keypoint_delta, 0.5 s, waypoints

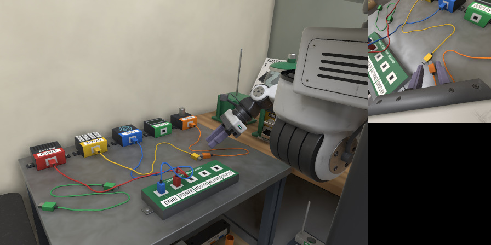R 104 375 796, -70 71 -7, -9 0 100, 32. Base. Camera 1286, 1 36 93, 100 -3 0

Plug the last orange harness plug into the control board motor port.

R495541506504500491499499490 B500500500
